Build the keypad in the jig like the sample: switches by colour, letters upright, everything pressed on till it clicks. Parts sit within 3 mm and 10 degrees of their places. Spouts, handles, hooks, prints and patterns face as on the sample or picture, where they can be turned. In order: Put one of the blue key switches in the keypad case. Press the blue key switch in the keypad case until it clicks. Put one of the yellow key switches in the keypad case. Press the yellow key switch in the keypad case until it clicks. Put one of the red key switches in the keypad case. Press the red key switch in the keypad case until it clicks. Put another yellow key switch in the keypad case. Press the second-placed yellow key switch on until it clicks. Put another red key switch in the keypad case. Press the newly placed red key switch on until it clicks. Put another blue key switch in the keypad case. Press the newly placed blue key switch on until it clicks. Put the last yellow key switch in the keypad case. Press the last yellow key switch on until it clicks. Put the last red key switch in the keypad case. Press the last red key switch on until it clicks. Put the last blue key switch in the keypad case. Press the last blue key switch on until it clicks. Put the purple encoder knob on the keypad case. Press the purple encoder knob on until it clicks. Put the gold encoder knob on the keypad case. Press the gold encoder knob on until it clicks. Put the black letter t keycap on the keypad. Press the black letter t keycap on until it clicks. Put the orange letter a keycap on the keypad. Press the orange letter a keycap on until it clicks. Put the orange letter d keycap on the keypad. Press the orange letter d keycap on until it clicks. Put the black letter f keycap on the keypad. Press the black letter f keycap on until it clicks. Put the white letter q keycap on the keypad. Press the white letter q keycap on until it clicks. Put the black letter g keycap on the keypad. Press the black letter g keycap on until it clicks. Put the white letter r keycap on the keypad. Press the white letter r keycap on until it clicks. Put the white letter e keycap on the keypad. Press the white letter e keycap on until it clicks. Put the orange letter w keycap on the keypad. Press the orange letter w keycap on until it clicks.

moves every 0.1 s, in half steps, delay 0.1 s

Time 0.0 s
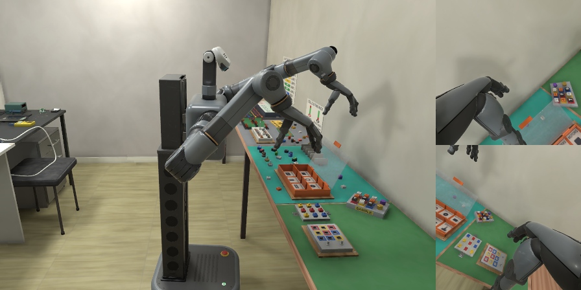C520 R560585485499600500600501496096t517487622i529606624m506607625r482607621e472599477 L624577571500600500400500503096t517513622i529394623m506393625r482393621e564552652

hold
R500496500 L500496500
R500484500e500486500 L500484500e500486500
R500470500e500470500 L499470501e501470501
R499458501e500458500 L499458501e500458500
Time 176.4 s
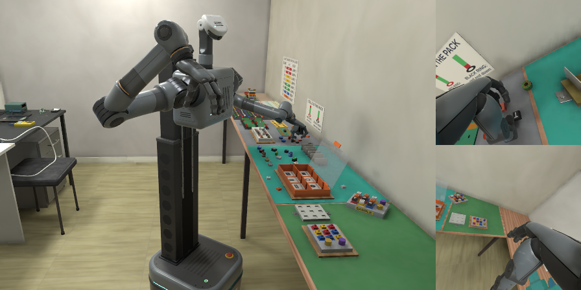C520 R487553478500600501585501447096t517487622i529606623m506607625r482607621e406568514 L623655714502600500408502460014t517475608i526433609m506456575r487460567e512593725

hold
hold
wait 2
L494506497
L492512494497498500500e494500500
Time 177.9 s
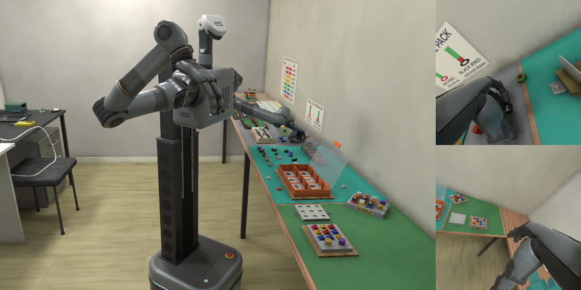C520 R487553478500600501585501447096t517487622i529606623m506607625r482607621e406568514 L622662713502600500409501459014t517475607i526433609m506456575r487460567e511596724

L501490501503500500500
hold
Li499505500
Lt500499500
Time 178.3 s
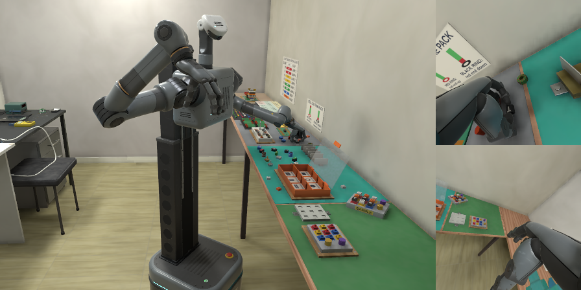C520 R487553478500600501585501447096t517487622i529606623m506607625r482607621e406568514 L622661713502600501409502459007t517470607i525438609m506456575r487460567e511596724

Lt500498500i499505500
Lt500497500i499505500
Lt500501500i500501500
L500500500t501499499i500502499m500500499r500500499
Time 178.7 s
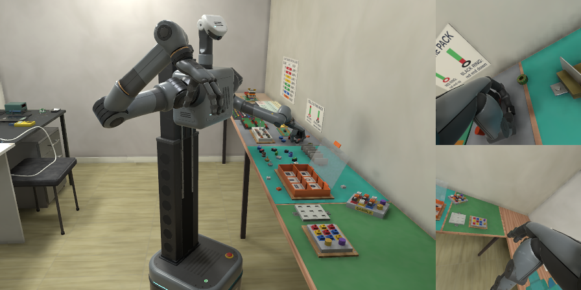C520 R487553478500600501585501447096t517487622i529606623m506607625r482607621e406568514 L622660713502600501409502459004t517470608i525442610m506456575r487460567e511596724

Lt501497498i500503497m500500497r500500497
hold
Lt500495498i500504498m500500497r500500497
Lm500500497r500500497
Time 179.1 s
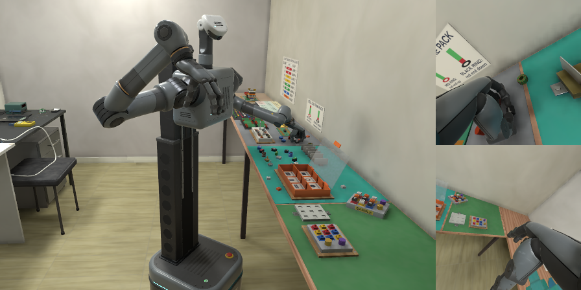C520 R487553478500600501585501447096t517487622i529606623m506607625r482607621e406568514 L622661713502600501409502459004t518470607i525442609m506456572r487459564e511596724

L500498500t500495499m500500497r500500497
L500492500500502500500m500500497r500500497
L501482499500506500500
L502464493500516500500m500500497r500499498
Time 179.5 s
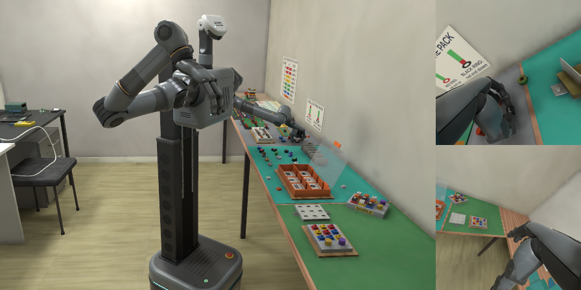C520 R487553478500600501585501447096t517487622i529606623m506607625r482607621e406568514 L622659713502600501408502460004t517469608i525442609m506456569r487459561e511595724

L499450484500528500500
R500500500 L494450464499538501500
L488460443499546501500m500499498r500499498e499444523
L481472420500546500500
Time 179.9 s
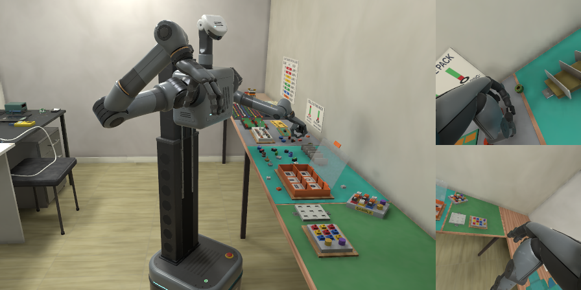C520 R487553478500600501585501447096t517487622i529606623m506607625r482607621e406568514 L621650707502600500402502483004t517469608i525442609m506456566r487458559e510587728

L477484404500542500500e496494501
L475488398499540501500e500506497
L475490398499540501500e511492503
L473490397500542500500
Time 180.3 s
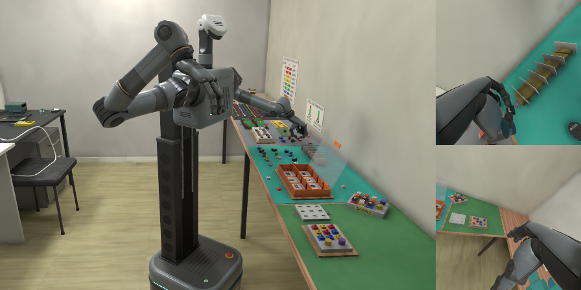C520 R487553478500600501585501447096t517487622i529606623m506607625r482607621e406567514 L616646687502600500401502515004t517469608i525442609m506455565r487458557e510583729

L473490397499542501500
L475490398499540501500
L475490398499540501500
L475490396499540501500
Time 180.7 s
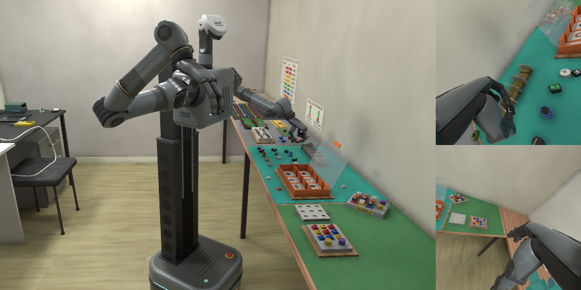C520 R487553478500600501585501447096t517487622i529606623m506607625r482607621e406568514 L610643664501600500411501545004t517469608i525442609m506455565r487458557e516579731

L473490397499540501500
L475490398499542499500e570478493
L475490396497542500500e580478486
L476490394499540501500
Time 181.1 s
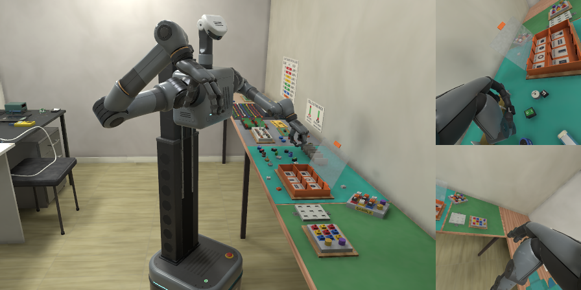C520 R487553478500600501585501447096t517487622i529606623m506607625r482607621e406568514 L603641639501600499432502573004t517469608i525442609m506455565r487458557e534575729

L480490396499542501500
L489492396499544501500
L497492397499544501500e593512447
L506494397499546501500e583542437
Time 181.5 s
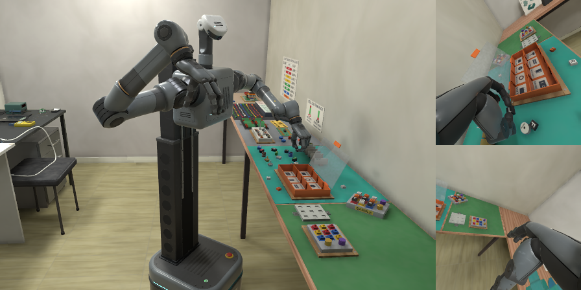C520 R487553478500600501585501447096t517487622i529606623m506607625r482607621e406568514 L600639619500600499455501589004t517469608i525442609m506455565r487458557e550572723

L509496394497548500500
L509496391497548500500
L506496391499546501500
L506494391499548501500
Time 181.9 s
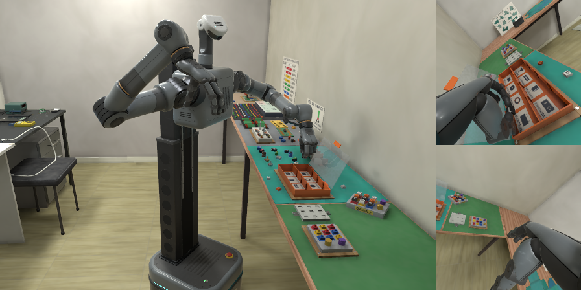C520 R487553478500600500585501447096t517487622i529606623m506607625r482607621e406568514 L602639596500600499490501599004t517469608i525442609m506455565r487458557e567583707

L507494393500548500500
L507496398499546499500
L504496407497542500500
L503496429497530500500
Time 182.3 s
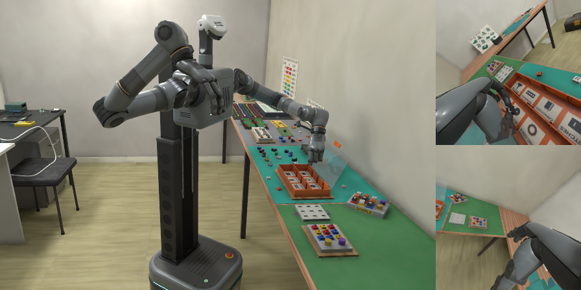C520 R487553477500600501585501447096t517487622i529606623m506607625r482607621e406568514 L603638573499600499525501597004t517469608i525442609m506455565r487458557e580591683

L502496455499520499500
L501498480500510500500
hold
hold
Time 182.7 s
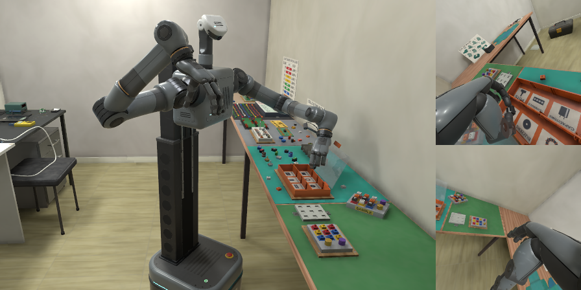C520 R487554477500600501585501447096t517487622i529606623m506607625r482607621e406568514 L603637565499600499538501592004t517469608i525442609m506455565r487458557e584592670

hold
hold
hold
L500500503 B502500496
R501500501 B507500486
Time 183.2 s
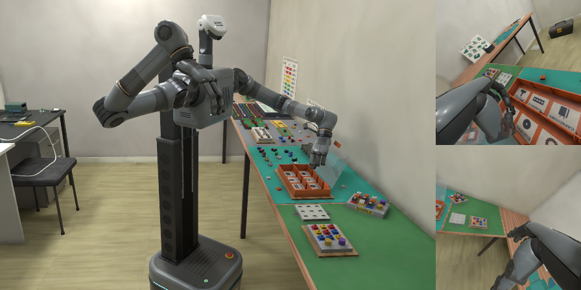C520 R487553477500600501585501447096t517487622i529606623m506607625r482607621e406568514 L603637565499600499538502593004t517469608i525442609m506455565r487458557e584592670

R503500500 B514500472
R502502496 L500502494 B522499460
R500504492 B528499453
L502502493 B532499448
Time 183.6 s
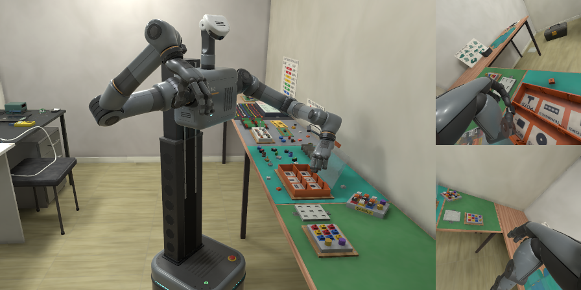C520 R478553474500600500579500439096t517487622i529606623m506607625r482607621e401568517 L601637550499600498547502588004t517469608i525442609m506455565r487458557e593592656

B534499442
R500498503 B536499436
B536499434
R496500498 B534499436
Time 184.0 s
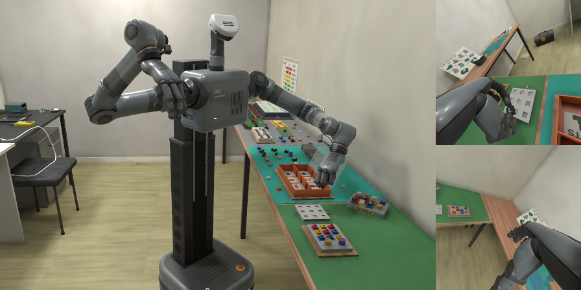C520 R461553466500600501566501425096t517487622i529606623m506607625r482607621e394568524 L597637516498600499563502578004t517469608i525442609m506455565r487458557e609592623

B530499441
R499500501 B525499451
B519500462
L500498506 B513500476
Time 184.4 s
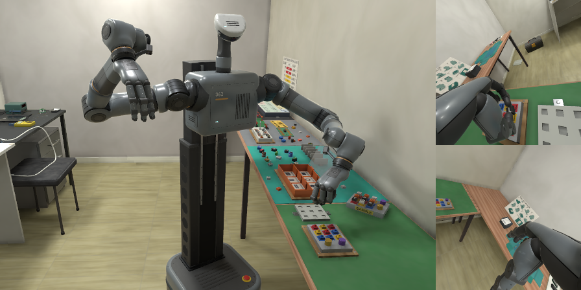C520 R442554462500600501550501413096t517487622i529606623m506607625r482607621e388568533 L585638484498600500577501564004t517469608i525442609m506455565r487458557e619592584

R501498504 B506500489
R504498502 L504498504
hold
L500498503
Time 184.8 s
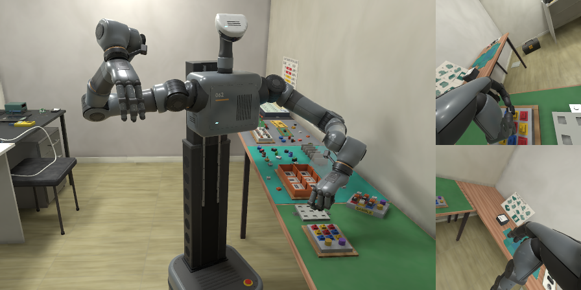C520 R440554461500600501547501412096t517487622i529606623m506607625r482607621e388568533 L584638480498600500579502562004t517469608i525442609m506455565r487458557e619592581

hold
hold
hold
hold
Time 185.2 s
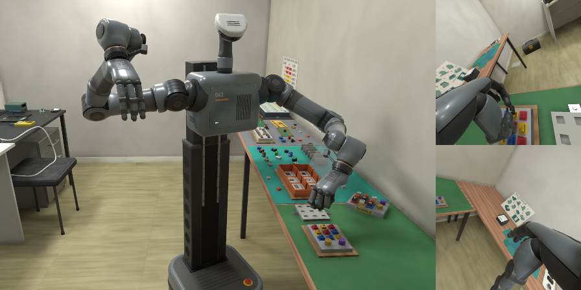C520 R439554462500600501547501412096t517487622i529606623m506607625r482607621e387567533 L584637480498600499579502562004t517469608i525442609m506455565r487458557e619592581

hold
hold
L499506499500510500500
L494516497500522500500
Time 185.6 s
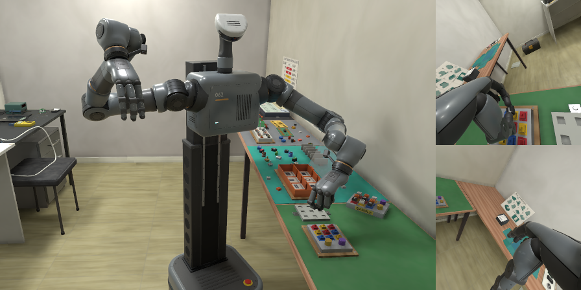C520 R439553462500600501547501412096t517487622i529606623m506607625r482607621e387567533 L583637480498600499579502561004t517469608i525442609m506455565r487458557e619592581

L492528494500538500500
L490536493500548500500
L492538494500542500500
L493534495500530500500
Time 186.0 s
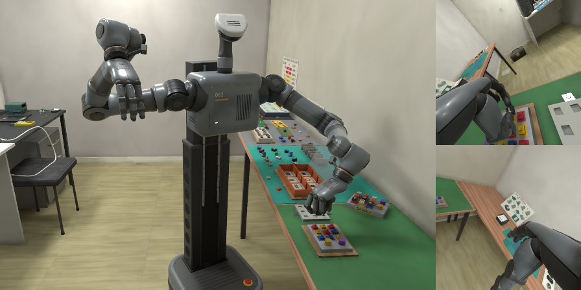C520 R439553462500600501547501412096t517487622i529606623m506607625r482607621e387567533 L582643479498600500592502539004t517469608i525442609m506455565r487458557e616593573

L496522498499516499500
L499514501
hold
hold
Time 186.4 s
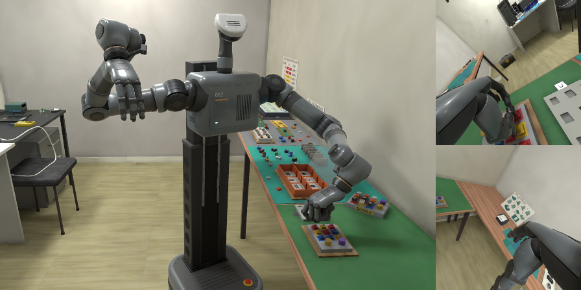C520 R439553462500600501547501412096t517487622i529606623m506607625r482607621e387567533 L581648478499600500597502525004t517469608i525442609m506455565r487458557e613594569

hold
L500504500503498497500
L500510500504496496500
L499514499504496496500
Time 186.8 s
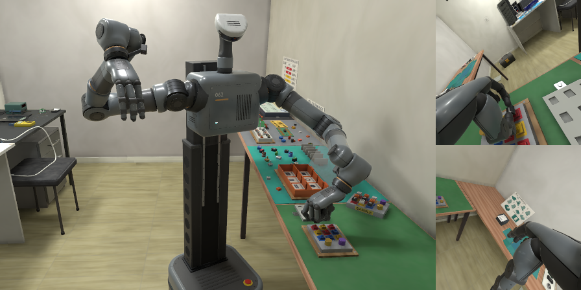C520 R439553462500600501547501412096t517487622i529606623m506607625r482607621e387567533 L581649478499600500597501526004t517469608i525442609m506455565r487458557e613594569

L499516499503496497500
L500514500
L500510500501498499500
hold
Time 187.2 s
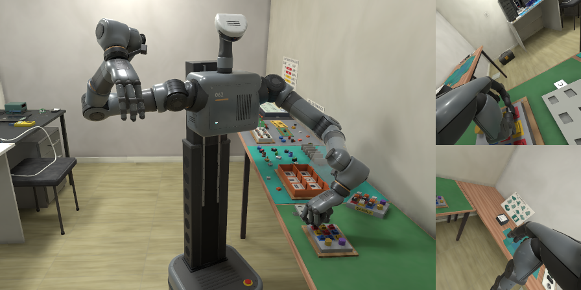C520 R439553462500600501547501412096t517487622i529606623m506607625r482607621e387567533 L581652478501600503596498528004t517469608i525442609m506455565r487458557e612594568

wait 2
L500502500t500497499i500503499
Lt500499500i500501500
L500500500t500501500i500499500
Lt500502500i500498500
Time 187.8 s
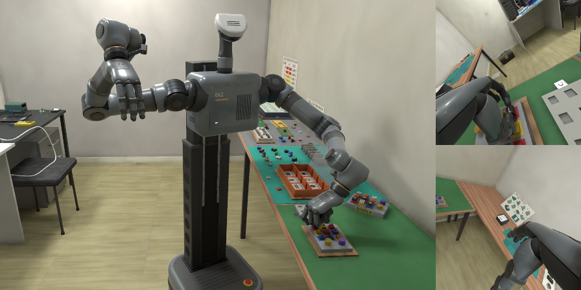C520 R439553462500600501547501412096t517487622i529606623m506607625r482607621e387568533 L581652478502600503596497529004t517469608i525442609m506455565r487458557e612594568

Lt500503500i500497500
Lt500503500i500497500
Li500495500m500500502r500501501
L500500500500500497500t501500500m500501505r500501505
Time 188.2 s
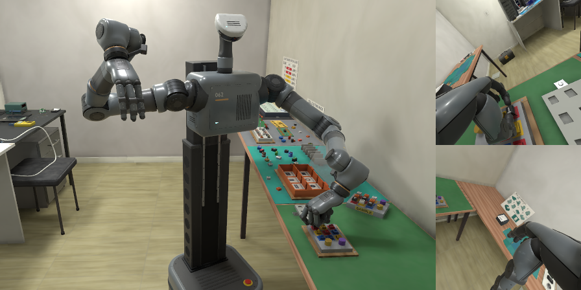C520 R439553462500600501547501412096t517487622i529606623m506607625r482607621e387567533 L581652478502600503596497529008t517472608i525439609m506455565r487458557e612594568

L500498500t500499500i500498500m500500506r500502506
L500494500500500497500t500499500m500500506r500501506
L500486500499500493500m500500505r500501504
L499480501499500490500r500500503
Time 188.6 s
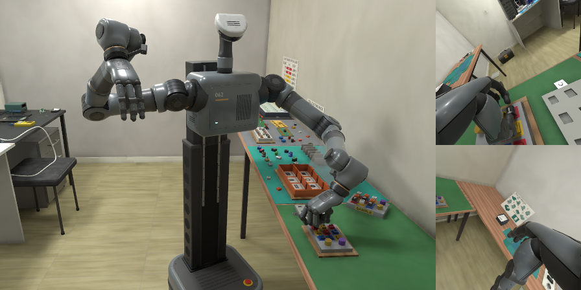C520 R439553462500600501547501412096t517487622i529606623m506607625r482607621e387567533 L581652478504600503596496529009t517472608i526436609m506456571r487460563e612594568

Lm500500502
L500496500500500497500m500500501
hold
hold
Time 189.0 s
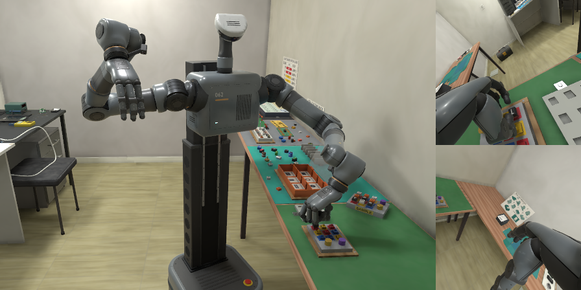C520 R439553462500600501547501412096t517487622i529606623m506607625r482607621e387567533 L581649478509600503595491529009t517472608i525436609m506456574r487460566e613593568

L522496504499500496500
L545494508499500490500
L542498507500500489500
L528502504500502489500
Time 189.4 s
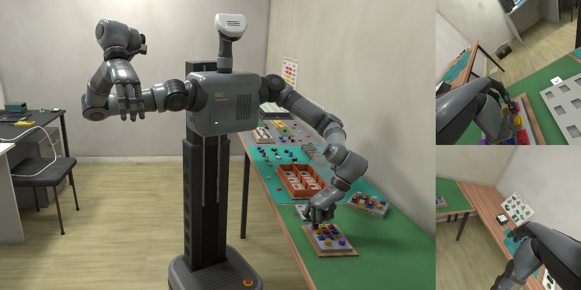C520 R439554462500600501547501412096t517487622i529606623m506607625r482607621e387567533 L586649479512599503595488529009t517472608i525436609m506456574r487460566e614592569

L513508502500502492500
L503512500499500493500
L500520500
L501528501
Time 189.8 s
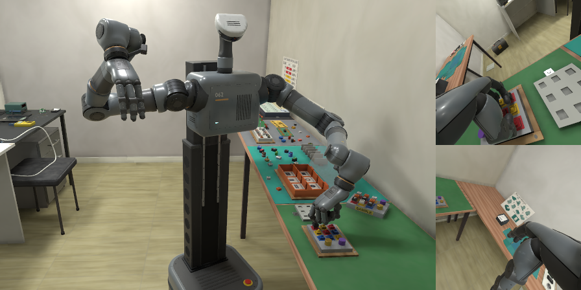C520 R439553462500600501547501412096t517487622i529606623m506607625r482607621e387567533 L590650479519598502594481528009t517472608i525436609m506456574r487460566e615591570

L503536503i500498501
L504542502
L507542502
Li500494505
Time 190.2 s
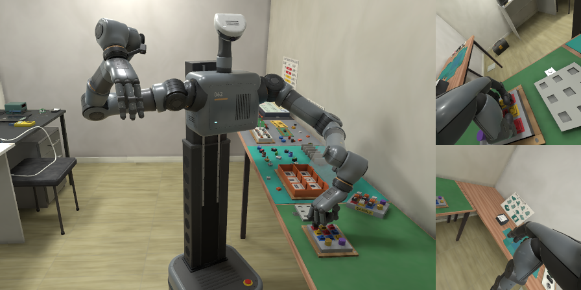C520 R438553463500600500547500412096t517487622i529606623m506607625r482607621e387567533 L588651479517599501594483528007t517472608i525441605m506456574r487460566e614592569

L510520502i500492506
L510502502504498496500i501491507
L507494502503500500500i501492506
L503488500500500508500i500493504
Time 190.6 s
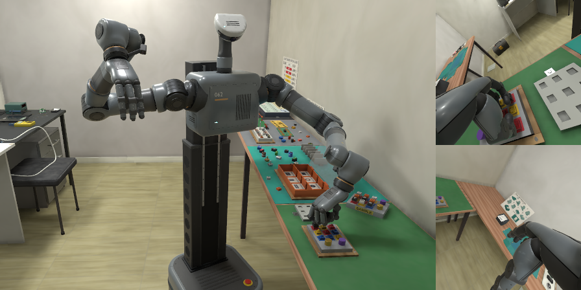C520 R439554462500600501547501412096t517487622i529606623m506607625r482607621e387568533 L590650479517599502594484529009t517472608i525436610m506456574r487460566e615592570

L500486492498500518500
L498488483495500524500i500501499
L498494486496500517500i500504497
Li500505497
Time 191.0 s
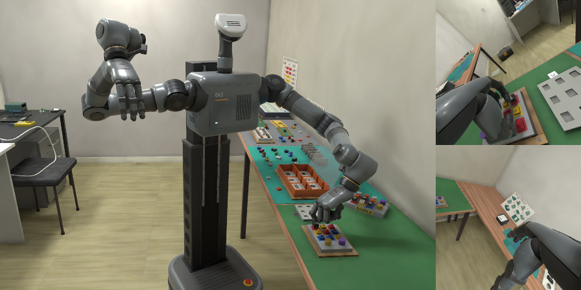C520 R439553462500600501547501412096t517487622i529606623m506607625r482607621e387567533 L589648477503600500596497528011t517472608i526432612m506456574r487460566e613592569

hold
hold
hold
hold
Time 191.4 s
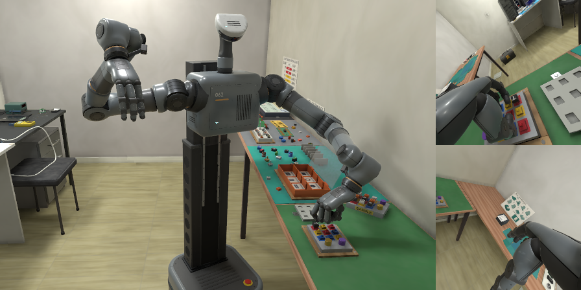C520 R439553462500600501547501412096t517487622i529606623m506607625r482607621e387567533 L589648477502600500596498528009t517472608i525436609m506456574r487460566e613592569

L500494503497496500500t500503500i500496500e509494510
L498486507494490500500
L494474514489478500500
L489466521483468499500
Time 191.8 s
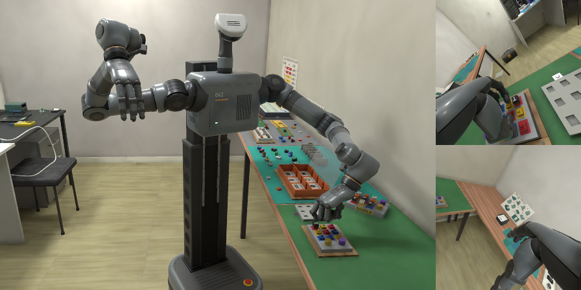C520 R439554462500600501547501412096t517487622i529606623m506607625r482607621e387567533 L589647477502600498595499532012t517474608i526433609m506456574r487460566e615592571

L486464526479464498500
L485466525480466496500
L486474518485474498500
L491486508490484498500
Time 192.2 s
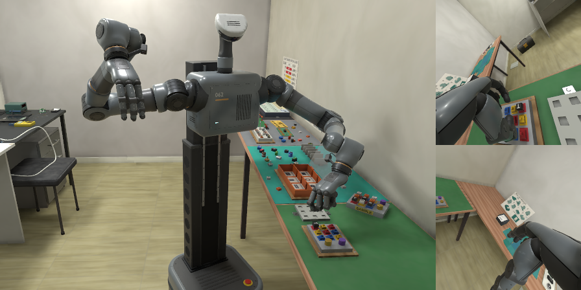C520 R439553462500600501547501412096t517487622i529606623m506607625r482607621e387567533 L586639482506599485584503555014t517475608i526432609m506456574r487460566e621592587

L497494503496492498500
hold
hold
hold
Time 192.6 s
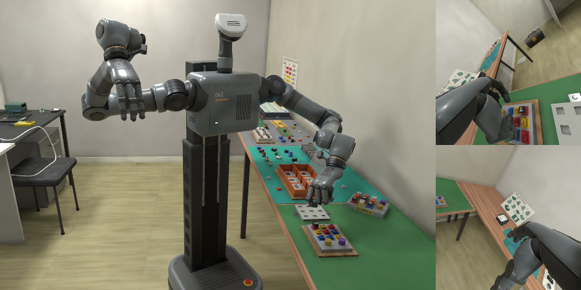C520 R439553462500600501547501412096t517487622i529606623m506607625r482607621e387567533 L585637483508598481579505561014t517475608i526432609m506456574r487460566e621592592

B498500503
B493500513
B486500529
R501498504 L500498506 B479499544
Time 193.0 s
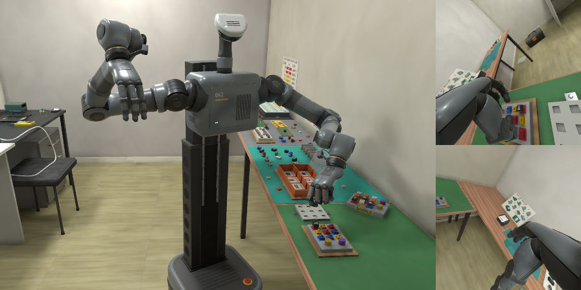C520 R441554462500600501549501413096t517487622i529606623m506607625r482607621e387567533 L587637486509598482578505563014t517475608i526432609m506456574r487460566e621592594

L501498507 B473499556
R503496506 B469498564
L501500504 B466498569
B464497572
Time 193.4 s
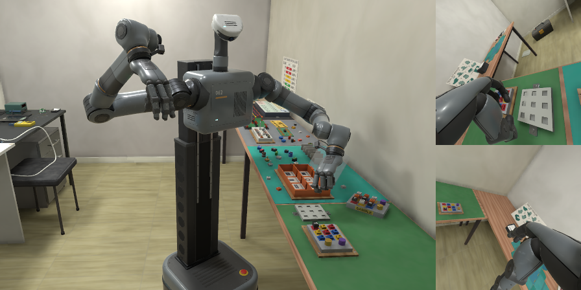C520 R459553465500600501563501423096t517487622i529606623m506607625r482607621e393567526 L598637514512598483566505575014t517475608i526432609m506456574r487460566e613592623

B464497571
B466498567
B469498560
L500500497 B473498551
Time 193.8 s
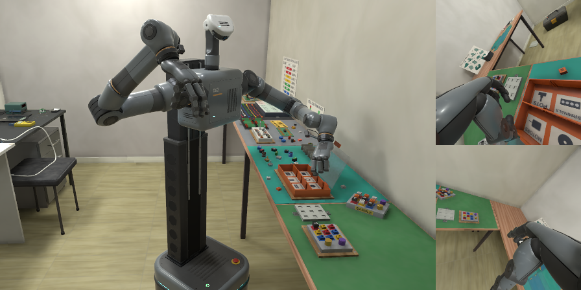C520 R479553472500600501578501438096t517487622i529606623m506607625r482607621e401567517 L604637550515598486548505587014t517475608i526432609m506456574r487460566e595592661

B479499541
R500502497 L500500497 B486499526
L500500494 B494499512
R499502496
